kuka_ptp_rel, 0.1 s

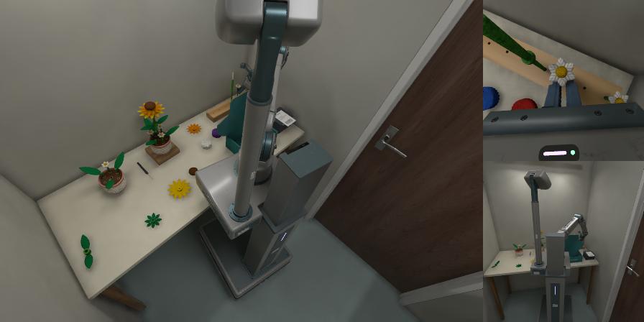R joints 42 56 7 82 39 43 -109, 620 -294 109, 40 34 -85, 65 -76 0, 7. Torso joints 601. Base. Camera -379 415 1019, 48 -38 -79, -54 -84 8

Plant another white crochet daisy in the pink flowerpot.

PTP_REL {A1 -0.60, A2 -3.23, A3 -0.86, A4 2.40, A5 -0.05, A6 -0.37, A7 2.54}
GRIP(4.0)
